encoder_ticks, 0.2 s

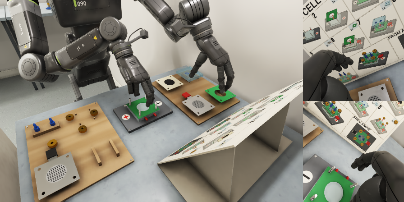R joints 40 11 -49 104 9 -94 50, 485 -9 82, 5 3 -100, 100 5 5, 91, tips 15 -8 124, 24 96 125, 6 101 125, -10 40 66, -21 39 60. L joints 54 18 -35 85 18 -92 41, 607 171 144, 0 0 -100, -98 -20 0, 96, tips 15 12 123, 21 -106 124, 4 -106 125, -13 -107 122, -28 -104 102. Torso joints 355. Base. Camera 889 -249 446, -63 45 -64, 56 83 3
2508,2172,1485,3236,2155,982,2611,91,15,-8,124,24,96,125,6,101,125,-10,40,66,-21,39,60,2658,2255,1646,3015,2256,997,2511,96,15,12,123,21,-106,124,4,-106,125,-13,-107,122,-28,-104,102,355,0,0,2048

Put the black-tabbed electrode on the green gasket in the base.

2503,2231,1512,3258,2229,1036,2534,70,15,3,125,24,84,125,6,88,125,-9,40,67,-21,39,60,2657,2255,1646,3016,2256,997,2511,96,15,12,123,21,-106,124,4,-106,125,-13,-107,122,-28,-104,102,355,0,0,2048
